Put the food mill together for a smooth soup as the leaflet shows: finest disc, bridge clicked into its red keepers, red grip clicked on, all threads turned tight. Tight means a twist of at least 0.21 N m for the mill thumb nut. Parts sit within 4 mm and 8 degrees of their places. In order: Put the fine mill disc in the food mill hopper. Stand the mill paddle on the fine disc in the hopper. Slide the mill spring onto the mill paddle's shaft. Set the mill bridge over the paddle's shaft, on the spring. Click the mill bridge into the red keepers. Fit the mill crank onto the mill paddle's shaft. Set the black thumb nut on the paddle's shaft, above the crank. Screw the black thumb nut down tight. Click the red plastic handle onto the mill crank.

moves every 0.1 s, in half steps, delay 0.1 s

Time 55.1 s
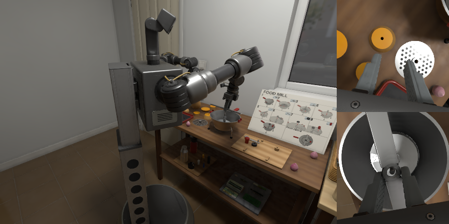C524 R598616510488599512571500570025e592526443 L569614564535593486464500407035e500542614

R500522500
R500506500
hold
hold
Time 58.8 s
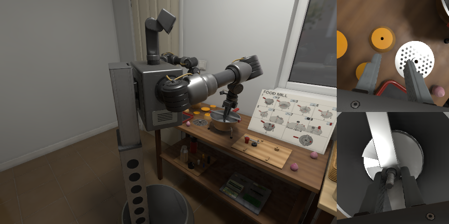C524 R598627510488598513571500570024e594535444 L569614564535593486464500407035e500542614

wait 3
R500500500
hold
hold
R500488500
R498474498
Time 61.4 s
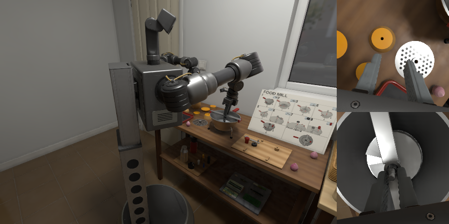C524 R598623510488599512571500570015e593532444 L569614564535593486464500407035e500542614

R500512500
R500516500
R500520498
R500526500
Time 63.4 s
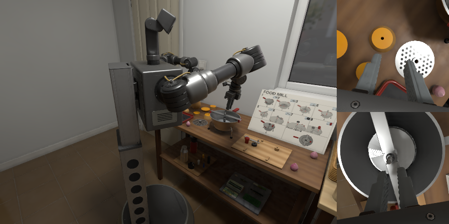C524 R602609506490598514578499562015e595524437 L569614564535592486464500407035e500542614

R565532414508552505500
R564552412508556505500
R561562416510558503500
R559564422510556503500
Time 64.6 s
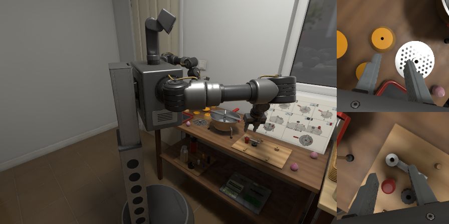C524 R625635476502595530600499496044e605547400 L569614564535593486464500407035e500542614

R501522512
R504546524500502500500
R502560526
R501554522500502500500
R499542514
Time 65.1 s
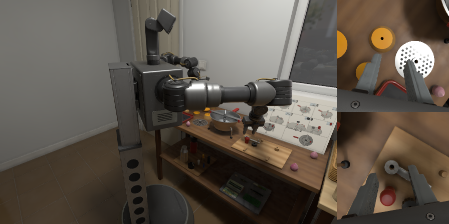C524 R626643479502595530600499495044e606552404 L569614564535593486464500407035e500542614

R501530508
R500514504
R500506502
hold
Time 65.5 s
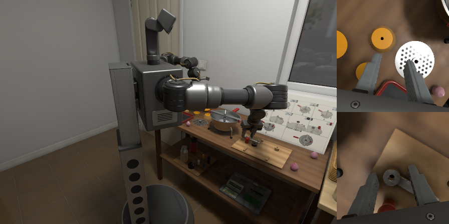C524 R626649481502595530600499494044e605557408 L569614564535593486464500407035e500542614

R500500500500500500466
hold
hold
hold
hold
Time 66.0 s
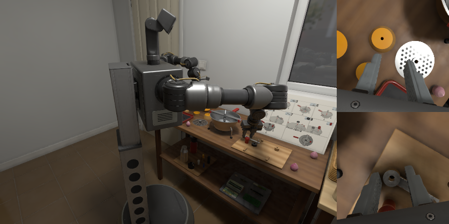C524 R626649481502595530600499494029e605557408 L569614564535593486464500407035e500542614

hold
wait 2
R500472500500508500500
R498442502500518500500
R496410506500534500500
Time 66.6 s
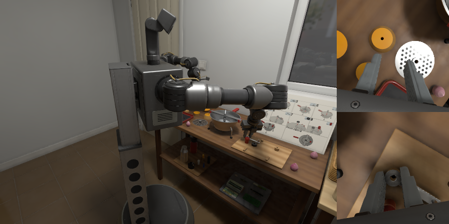C524 R626646481503595530600499491023e605554406 L569614564535593486464500407035e500542614

R491396509500550500500e500436494
R485392515500562500500e497432510
R477400523500566500500
R468414532498570500500
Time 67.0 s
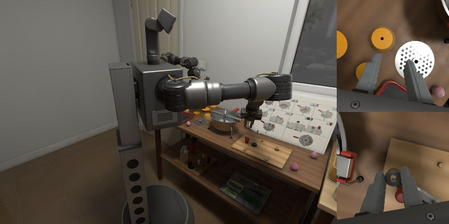C524 R624626483514595527590499457023e605541408 L569614564535593486464500407035e500542614

R458424539498570500500
R449436545500572500500e474430588
R443448550500572500500e459412603
R435458554498572502500e443408616
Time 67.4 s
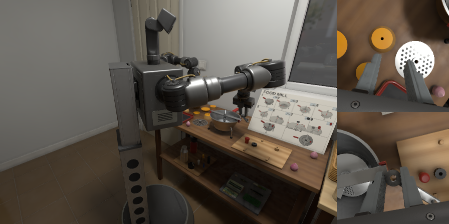C524 R617613490524595519565499424023e602533418 L569614564535593486464500407035e500542614

R428466559498570502500e430420623
R424474563500564500500e420434621
R426486561500556500500e419454611
R443502548500542500500e435478586
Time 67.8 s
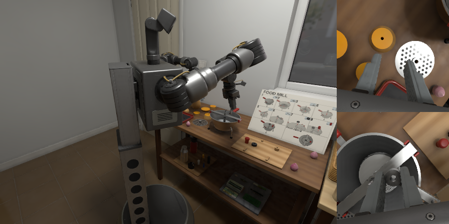C524 R603606502529595506522499403023e589516442 L569614564535593486464500407035e500542614

R464516530500528500500e462500557
R483516513
hold
hold
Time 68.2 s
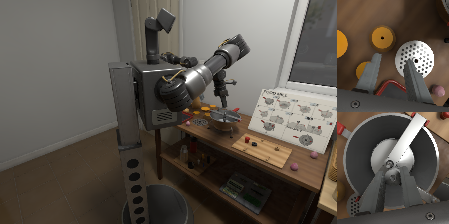C524 R594607509530595499501499400023e580514455 L569614564535592486464500407035e500542614

hold
hold
R512504507
R525510512
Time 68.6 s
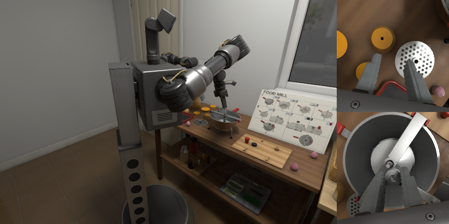C524 R594608509530595499501499400023e580515455 L569614564535593486464500407035e500542614

R523514511500502500500
R512514505
hold
hold
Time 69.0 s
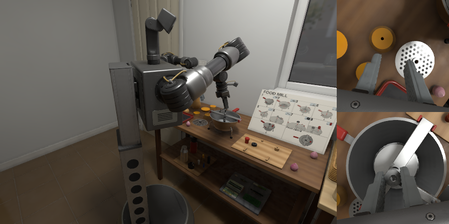C524 R598610511530595499500499400023e580518457 L569614564535593486464500407035e500542614

hold
hold
R500502500
R500506500
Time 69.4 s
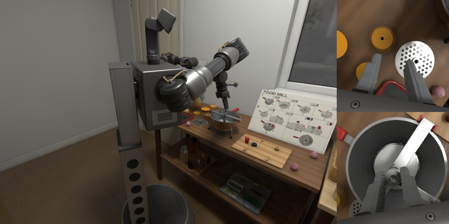C524 R598610511530595499500499400023e580518457 L569614564535593486464500407035e500542614

R500508498
R500510498
R500512500
R500512500
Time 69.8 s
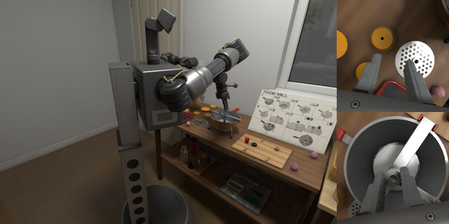C524 R598613511530595499500499400023e581519457 L569614564535593486464500407035e500542614

R498510500
R498510500
R500512500
R500512500
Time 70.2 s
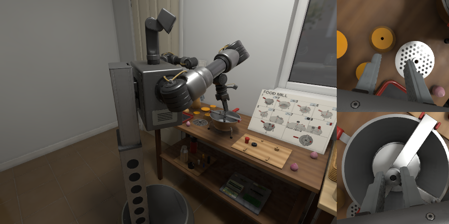C524 R598615511530595499500499400023e581520458 L569614564535593486464500407035e500542614

R500512498
R500512498
R500510498
R500510500
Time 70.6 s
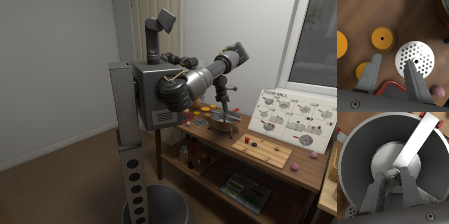C524 R598617511530595499500499400023e582522458 L569614564535593486464500407035e500542614

R500510500
R500508500
hold
hold
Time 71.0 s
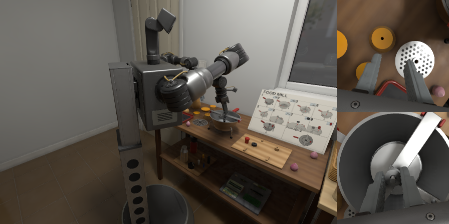C524 R598619511530595499500499400023e582523458 L569614564535593486464500407035e500542614

R500502500500500500514
hold
hold
hold
hold
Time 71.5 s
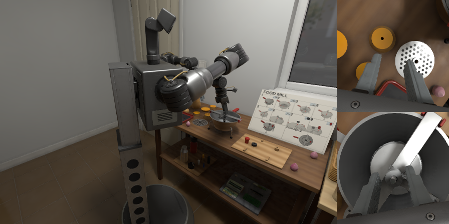C524 R598619511530595499500499400037e582524458 L569614564535593486464500407035e500542614

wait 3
R498478498
R496456498
R494438498
R492434501
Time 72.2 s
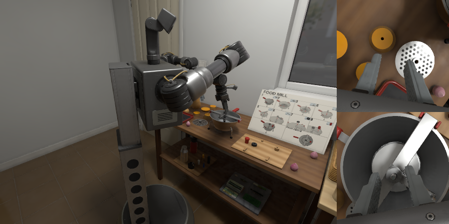C524 R598613511530595499500499400037e581521458 L569614564535593486464500407035e500542614

R494444500
R496458500
R498478500e492480495
R500490500
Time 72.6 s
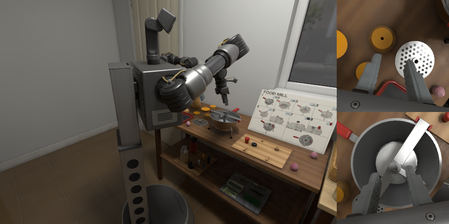C524 R597603511530595499500499400037e579514456 L569614564535593486464500407035e500542614

hold
hold
hold
R502500498 L502500498
R504500496 L506500498 B499500502
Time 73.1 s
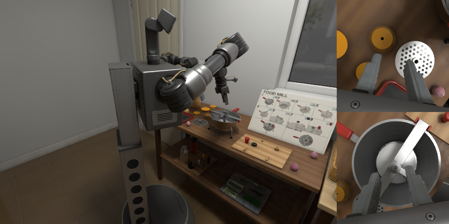C524 R597603511530595499500499400037e578512456 L569614564535593486464500407035e500542614

R508500495 L510500497500502500500 B497500505
R510500497500502500500 L512500497 B496500508
R512500497 L514498497 B495500510
R516500493500502500500 L522498497500502500500 B494500512
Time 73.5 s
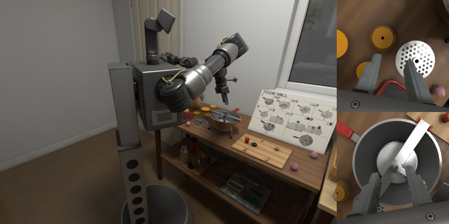C524 R596603512530595499501499400037e578513457 L568614565535593486465500406035e498542613

R521500489500504500500 L530500494500504500500 B492500514
R525498486 L533500490500506500500 B491500516
R529498484500506500500 L537498488 B490500518
R533498482500506500500 L543498487500506500500 B490500520
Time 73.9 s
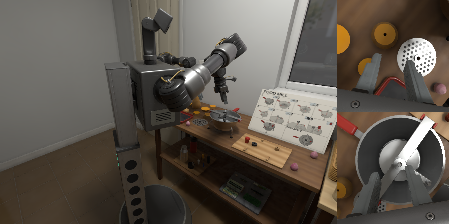C524 R595603514530595500503499400037e576513458 L567614566535593487466499406035e493542611

R537500478500508500500 L547500487500508500500 B489500521
R539500475500508500500 L553500485500508500500 B488500522
R540500473500508500500 L557500480500508498500 B487500523
R542500471500508500500 L559498478500508498500 B487500524
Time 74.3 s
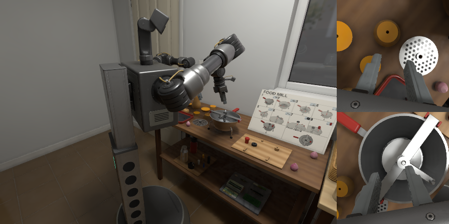C524 R595603516530595500504499400037e575514459 L566614568535593487467499406035e489542607

R542500469500510500500 L559500478500508500500 B487500525
R544500469500510500500 L561500480500510500500 B487500525
R546500469500510500500 L563500480502510500500 B486500525
R546500467500510500500 L563498476502510500500 B487500524
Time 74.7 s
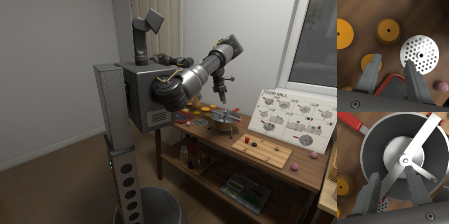C524 R594603517530595500504499400037e574514460 L565614569535593487467499405035e485542602

R544498465500510500500 L562498474500510500500 B487500524
R544498465500510500500e518494473 L563498476500510498500e556492466 B488500523
R544500467500510500500 L561500478500508498500 B488500522
R540500467500508500500 L559498478500508498500 B489500520
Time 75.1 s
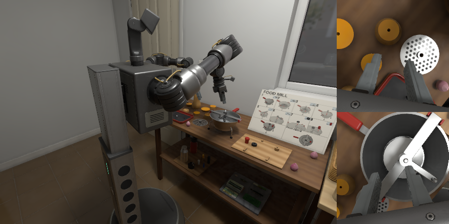C524 R594603517530595500504499400037e573514460 L565614569536593487467499405035e482542595

R538502467500508500500 L555500476500508500500 B489500519
R534500470500508500500 L551500477500508500500 B491500517
R532500472500508500500 L547500479502508500500 B492500515
R530500474500508500500 L541500481500508500500 B493500513
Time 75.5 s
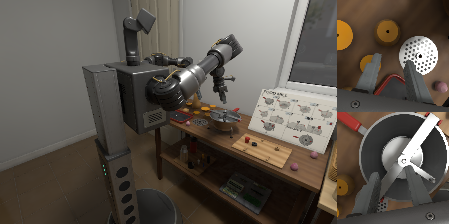C524 R594603516530596500504499400037e573514459 L566614568536593487467499406035e481541587

R526500474500506500500 L537500482500506500500 B493500511
R521500477500506500500 L531500484500506500500 B495500509
R517498479 L525500484 B497500506
R513500483500504498500 L521500487500504500500 B498500504
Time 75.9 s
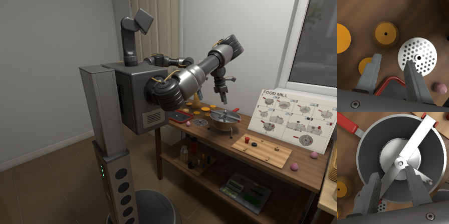C524 R595603514530596500503499400037e574514458 L567614566535593486465499406035e482541581

R511500485500504498500 L515500489
R507500488500504500500 L511500489500502500500
R505498490 L507498492
R502500494 L504500494500502500500
